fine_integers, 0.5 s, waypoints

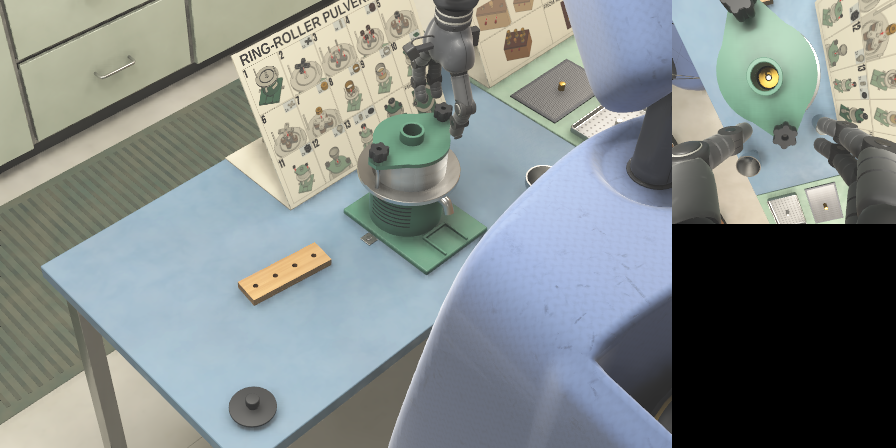R 728 -396 210, 0 0 -100, 98 -22 0, 84, tips 0 -53 177, 15 53 178, -15 52 178. Base. Camera -312 582 1360, 57 -41 -71, -58 -82 1
72793,-39561,20981,-24517,-19595,-63,8357,0,-5338,17660,1517,5288,17773,-1517,5249,17841,0,0,0

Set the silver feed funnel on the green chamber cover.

72449,-39942,24079,-24516,-19593,-65,8392,0,-5361,17660,1517,5228,17772,-1517,5291,17841,-1,3,-3
